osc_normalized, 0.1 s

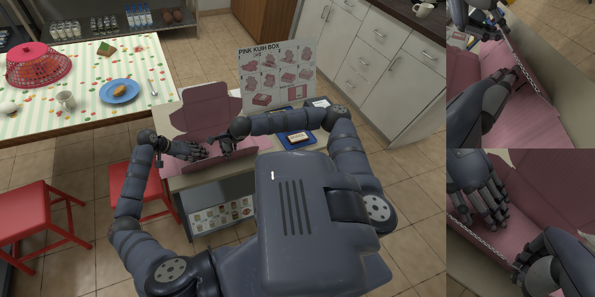R 501 -47 829, -23 -2 -97, 97 8 -23, 0, tips 16 34 122, 20 47 123, 3 46 124, -12 47 122, -28 49 109. L 555 121 767, 2 -2 -100, 3 100 -2, 30, tips 56 -104 74, 27 -143 97, 4 -154 101, -18 -145 98, -40 -123 85. Base. Camera 2 169 1596, 56 -22 -80, -34 -94 3

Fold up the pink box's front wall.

[0.002, 0.001, 0.000, 0.000, 0.000, 0.000, 1.00, 0.000, 0.000, 0.000, 0.000, 0.000, 0.000, 0.000, 0.000, 0.000, 0.000, 0.000, 0.000, 0.000, 0.000, 0.000, 0.000, 0.000, 0.000, 0.000, 0.000, 0.000, 0.69, 0.000, 0.000, 0.000, 0.000, 0.000, 0.000, 0.000, 0.000, 0.000, 0.000, 0.000, 0.000, 0.000, 0.000, 0.000, 0.000, 0.000, 0.000]
